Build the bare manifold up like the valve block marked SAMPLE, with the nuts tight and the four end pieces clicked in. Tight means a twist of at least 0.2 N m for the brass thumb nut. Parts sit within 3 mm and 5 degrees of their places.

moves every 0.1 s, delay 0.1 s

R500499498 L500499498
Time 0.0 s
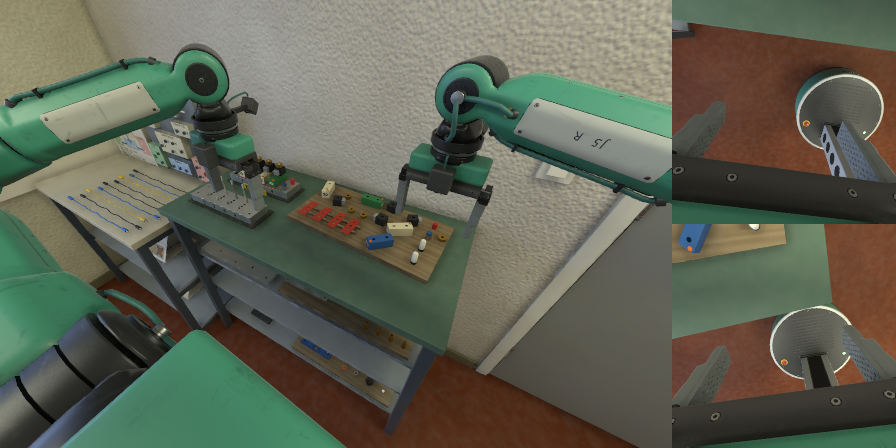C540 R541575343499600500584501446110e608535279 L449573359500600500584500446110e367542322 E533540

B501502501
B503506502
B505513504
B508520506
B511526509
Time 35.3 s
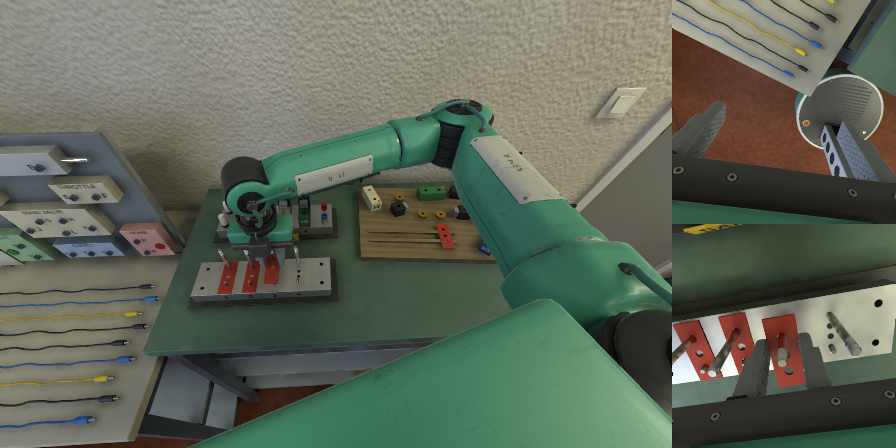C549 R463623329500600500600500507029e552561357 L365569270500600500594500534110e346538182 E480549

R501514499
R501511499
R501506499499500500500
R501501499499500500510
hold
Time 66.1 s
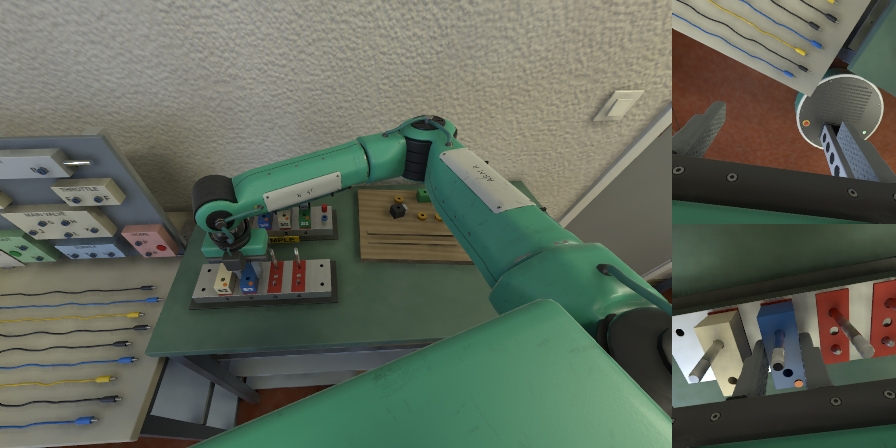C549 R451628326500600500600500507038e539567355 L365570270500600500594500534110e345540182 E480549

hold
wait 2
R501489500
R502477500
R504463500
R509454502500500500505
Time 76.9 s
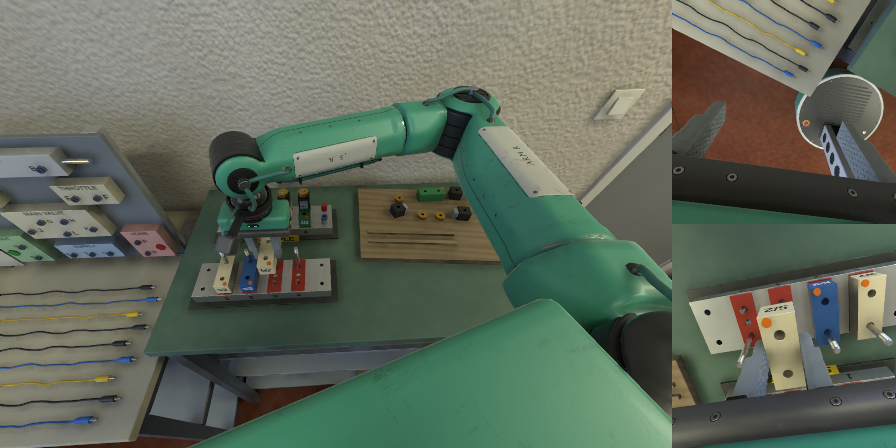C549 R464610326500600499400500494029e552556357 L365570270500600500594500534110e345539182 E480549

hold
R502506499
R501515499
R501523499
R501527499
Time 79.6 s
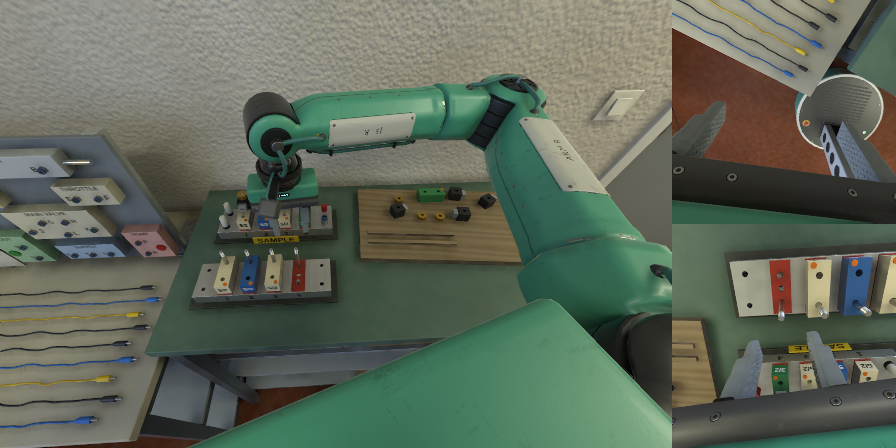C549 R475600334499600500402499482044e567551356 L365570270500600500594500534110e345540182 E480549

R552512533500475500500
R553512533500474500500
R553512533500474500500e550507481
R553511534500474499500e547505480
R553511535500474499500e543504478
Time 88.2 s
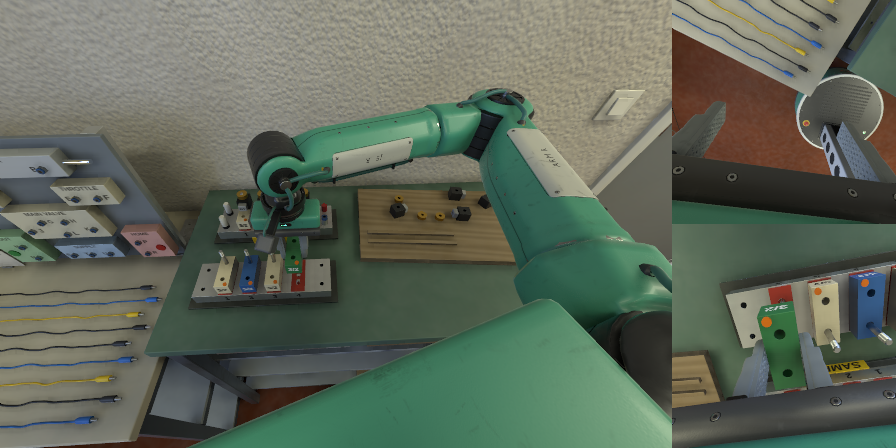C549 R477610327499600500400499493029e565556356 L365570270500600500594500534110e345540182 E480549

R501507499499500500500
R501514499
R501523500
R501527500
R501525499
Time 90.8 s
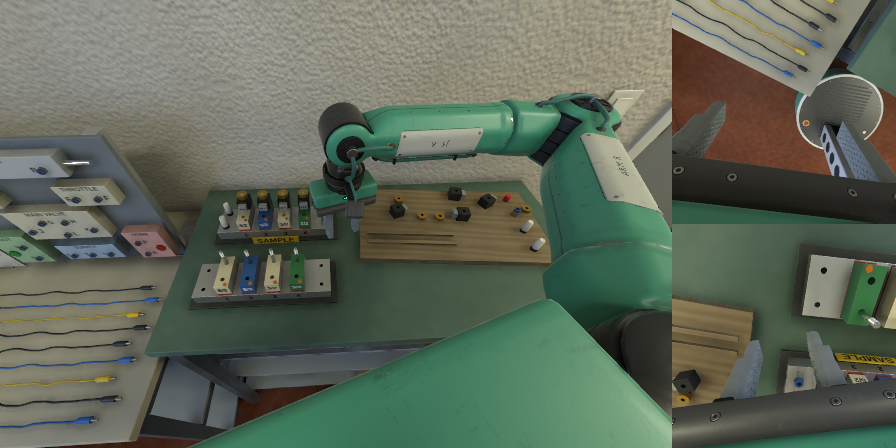C549 R504606340500600499408499462044e593556350 L365570270500600500594500534110e345540182 E480549

R560508526500474500500
R560508526500474500500
R560507526500474499500
R560508526500474499500e540499463
R560508526500475500500e536498462
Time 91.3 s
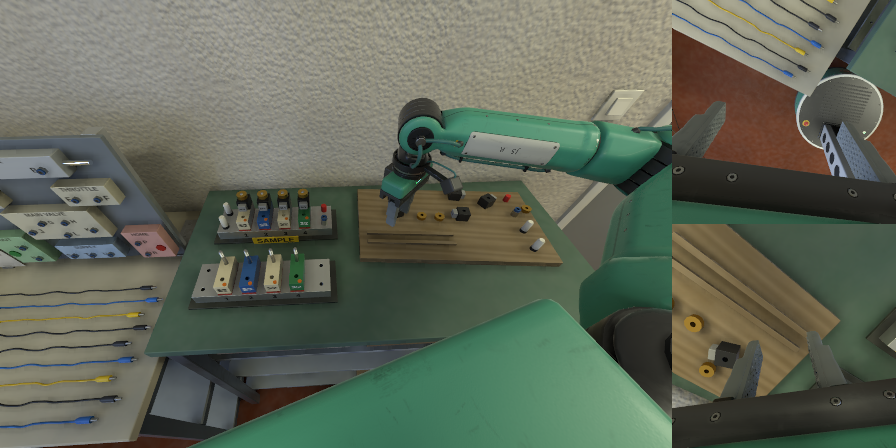C549 R533610353500600499432499426044e623559331 L365570270500600500594500534110e345540182 E480549

R559507526500474500500e531499464
R559508526500474500500
R559508526500475500500
R559508525500476500500
R555512524500482500500
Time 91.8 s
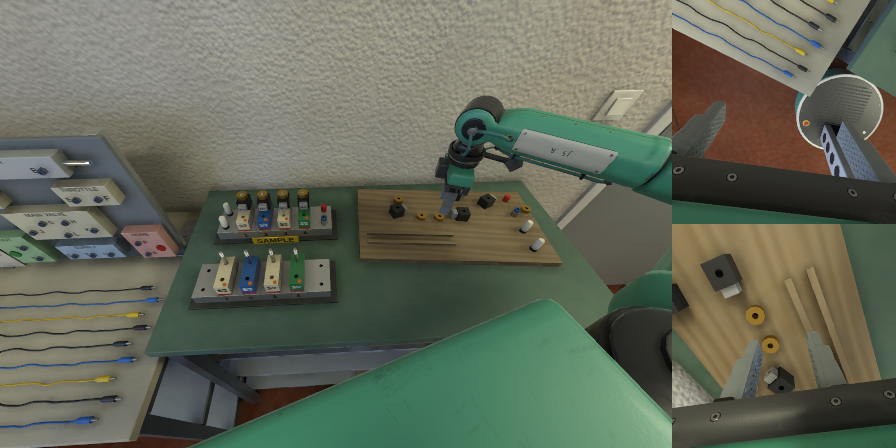C549 R568615369500600499478499403044e639559311 L365570270500600500594500534110e345540182 E480549

R548516521500489499500
R532520514
R516520507501499500500
R505513502
hold
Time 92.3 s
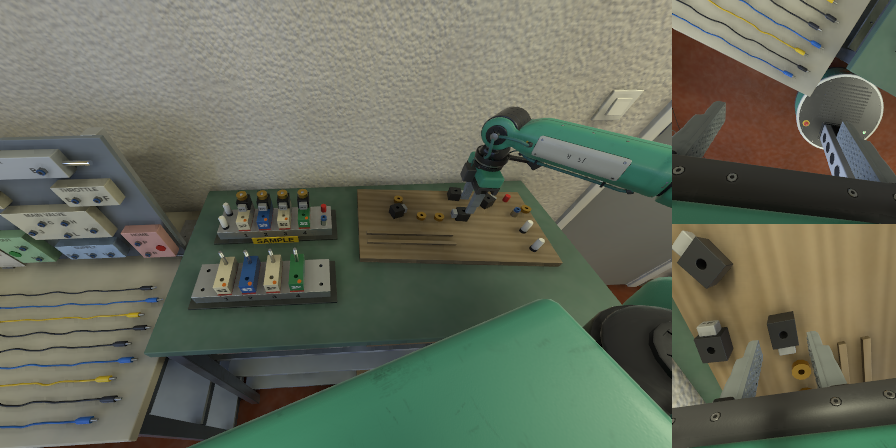C549 R587624377500600499492499400044e643559304 L365570270500600500594500534110e344540182 E480549

hold
hold
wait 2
R499499499
hold
R499499499
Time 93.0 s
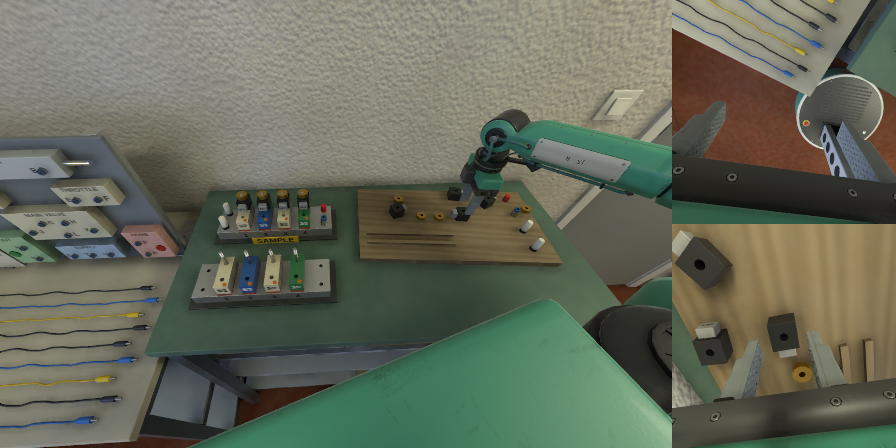C549 R587625377500600500491500400044e644559304 L365570270500600500594500534110e345540182 E480549

hold
hold
hold
R501508499
R501517499
R500519500
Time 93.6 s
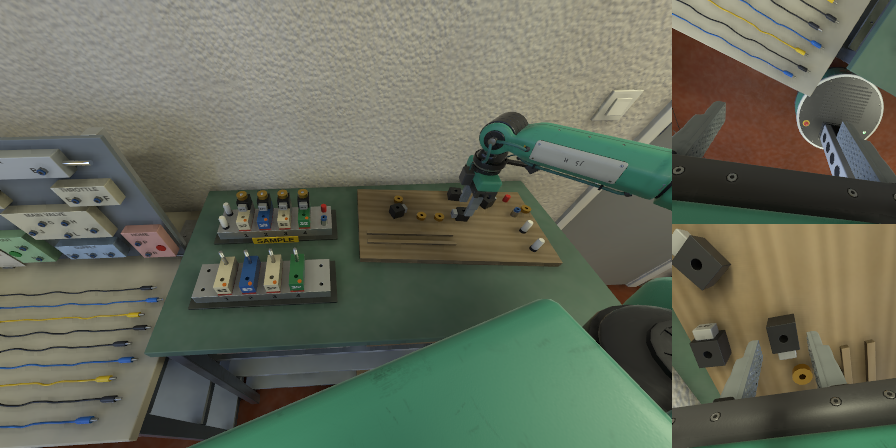C549 R587628377500600500491500400044e644560305 L365570270500600500594500534110e345540182 E480549

R500517500500501500500
R500510499
hold
hold
R501498499500500500460
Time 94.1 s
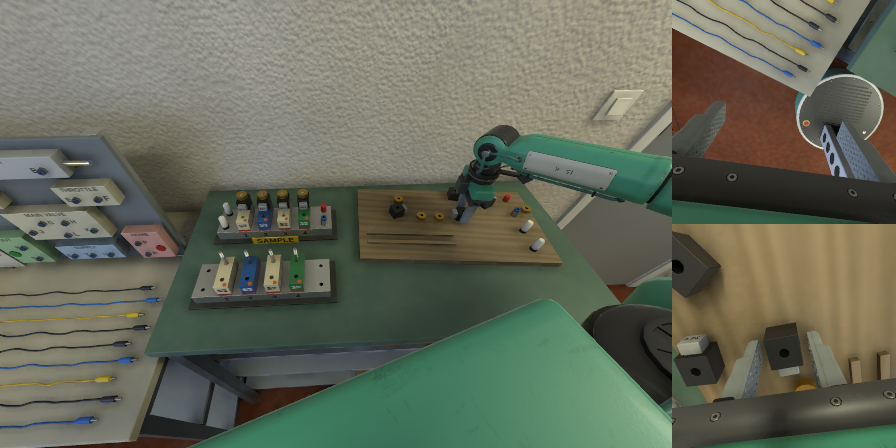C549 R587634378500600500491500400044e643561305 L365570270500600500594500534110e345540182 E480549

R501499499500500500460
R500499499500500500462
hold
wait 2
R498490499
R493479497
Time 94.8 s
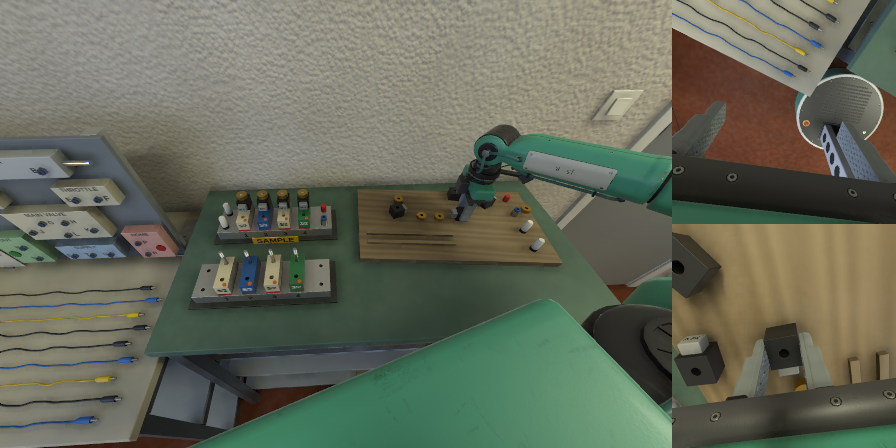C549 R587633377500600500491500400029e643561305 L365570270500600500594500534110e345540182 E480549

R478473492500499500500
R461472487501496500500
R448476483500490500500e487497522 Le500499500
R441482481500483500500
R439486480500478500500
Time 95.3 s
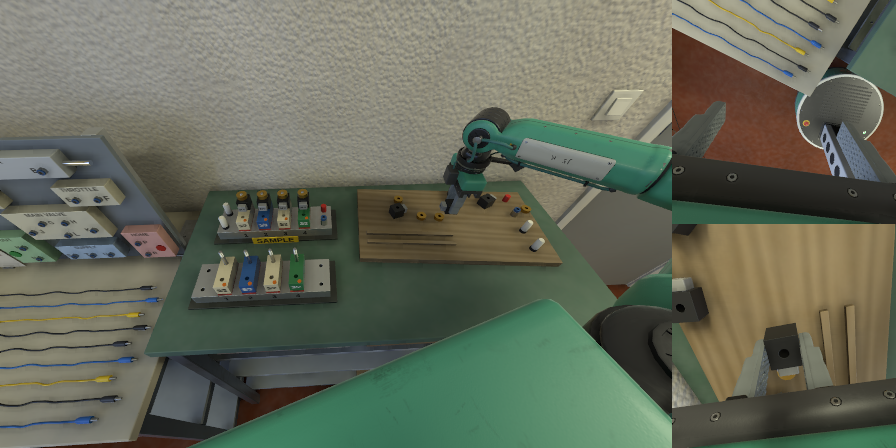C549 R571621373500600500498500400029e640560310 L365570270500600500594500534110e344540182 E480549

R438490479500475500500
R438491479500474501500
R438491479500474501500e463498539
R438491479499474501500
R438490480500475501500
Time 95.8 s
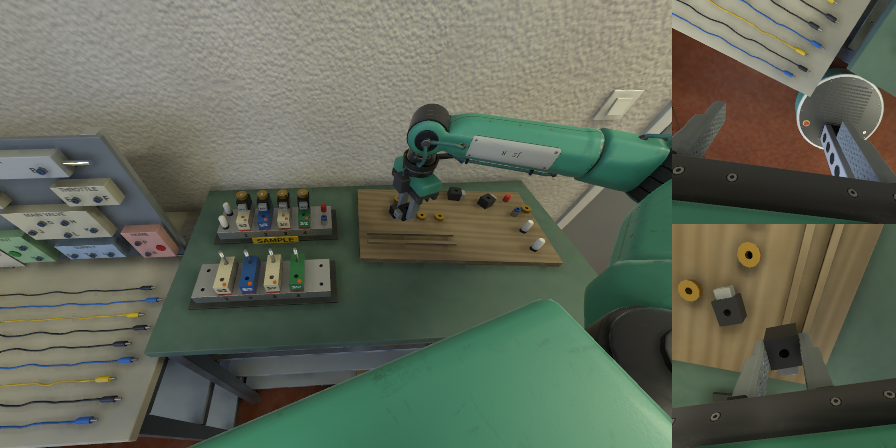C549 R541616363500600501538500407029e625560329 L365570270500600500594500534110e345540182 E480549

R438491480500475501500
R438492480500474500500
R438491480500474500500
R438491479500474501500e439494527
R439491479500475501500
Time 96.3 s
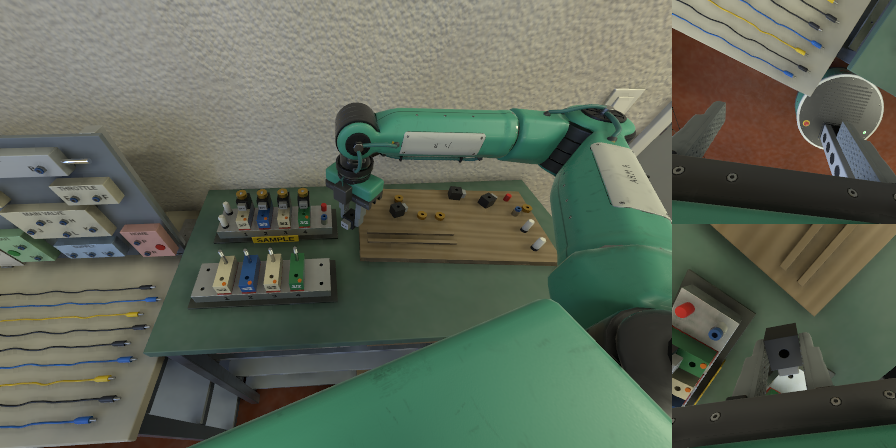C549 R503610351500600500580500440029e596559348 L365570270500600500594500534110e345540182 E480549

R439491480500475501500
R438491480500474501500
R438491480500474501500
R439492479500476501500
R440493480500479501500
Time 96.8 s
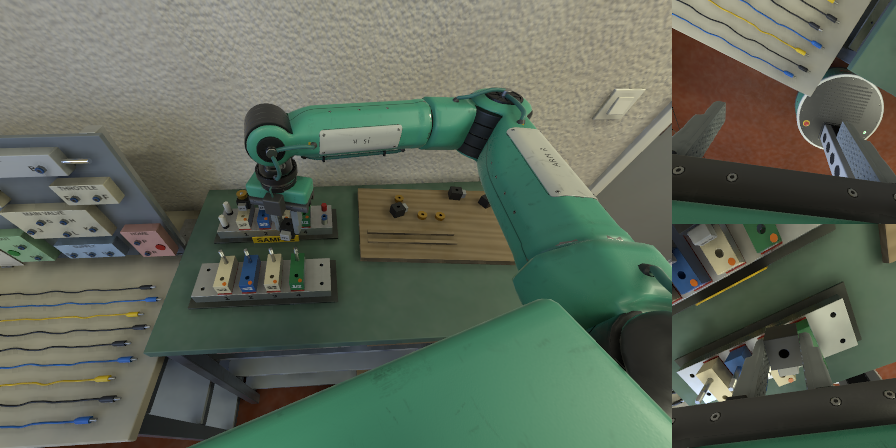C549 R469606340500600500599500484029e561556357 L365570270500600500594500534110e345540182 E480549

R443494481500486501500
R449497483500494501500
R462501487500498501500
R476504492
R490503497
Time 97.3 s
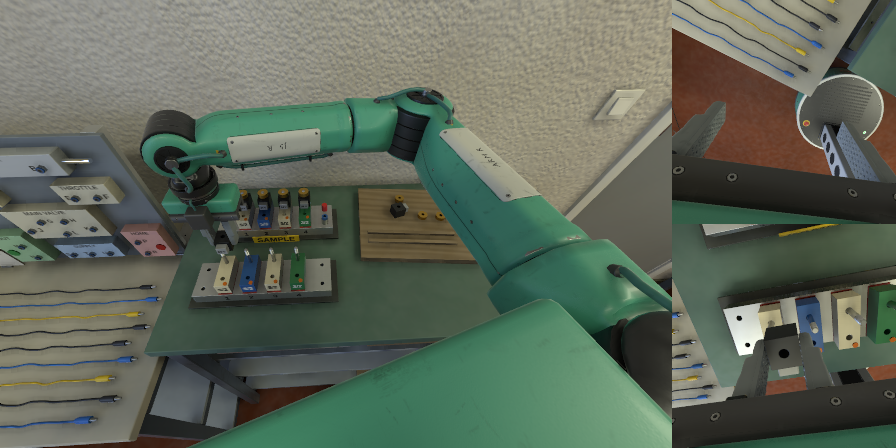C549 R440605331500600500600500507029e531555354 L366570270500600500594500534110e346539182 E480549

hold
hold
hold
hold
hold
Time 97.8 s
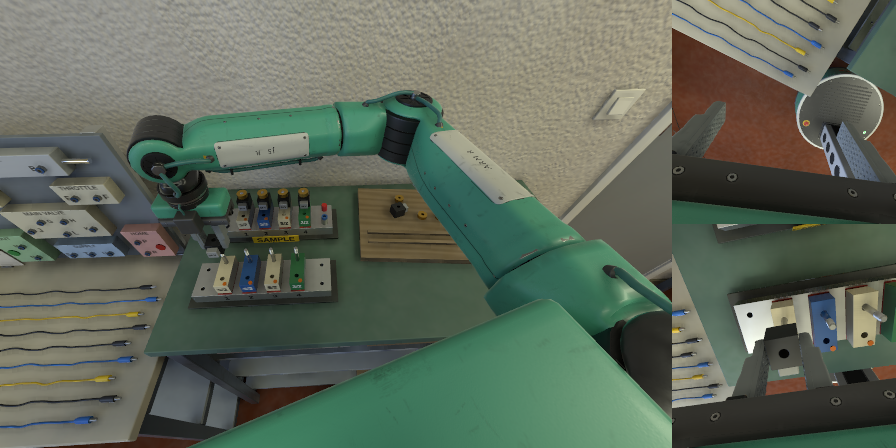C549 R437606330499600500600501507029e528556353 L366570270500600500594500534110e345539182 E480549

hold
R503499500
hold
hold
R501499499
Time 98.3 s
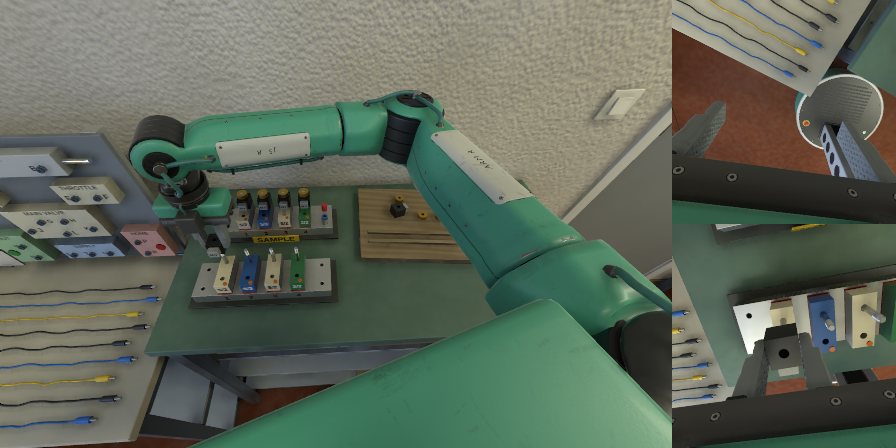C549 R438606330499600500600501507029e529556353 L366570270500600500594500534110e346539182 E480549

hold
R501501499
R501504499500500499500
R501507499
R501508499
R501506500
hold
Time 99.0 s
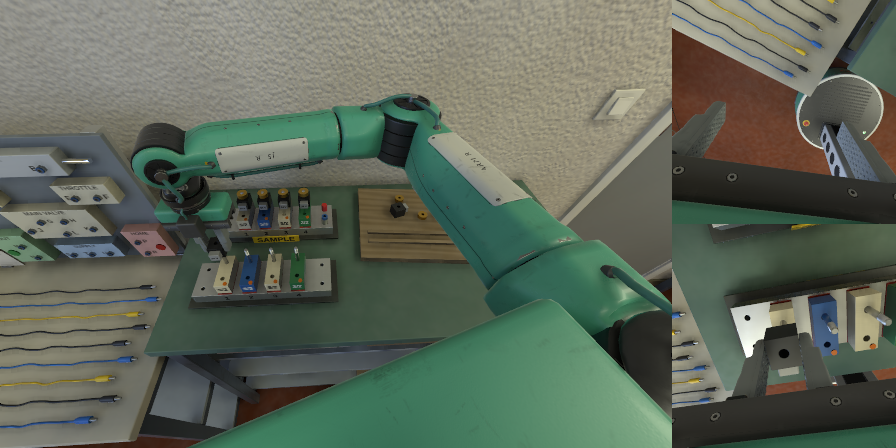C549 R438609330500600500600500507029e528557353 L366570270500600500594500534110e346540182 E480549

hold
hold
R501508499
R501518499500501501500
R502522499
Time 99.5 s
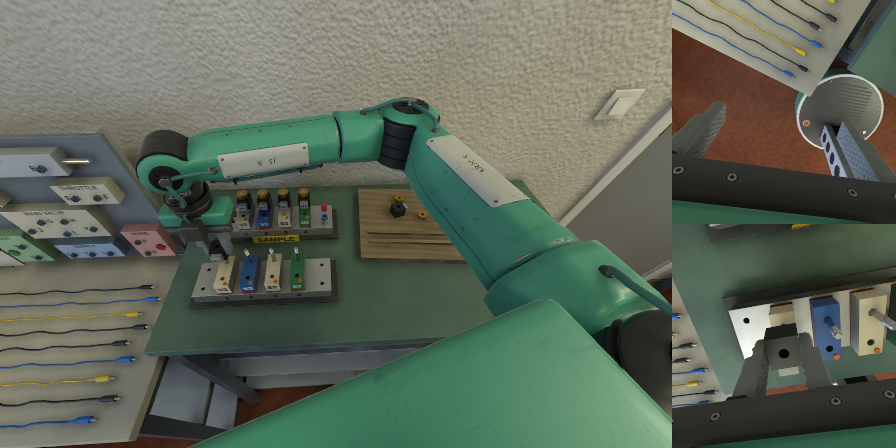C549 R437613330500600500600500506029e528559353 L366570270500600500594500534110e346539182 E480549

R502519499
R501510499
R501502499500500500510
hold
hold
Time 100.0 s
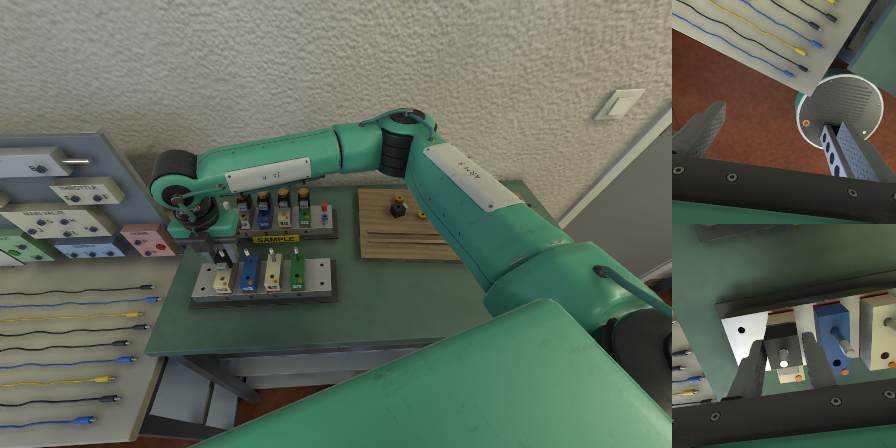C549 R438619330499600500600501506039e528563353 L366570270500600500594500534110e346540182 E480549

hold
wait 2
R501490499
R502478500
R505466502
R511459504501500500505
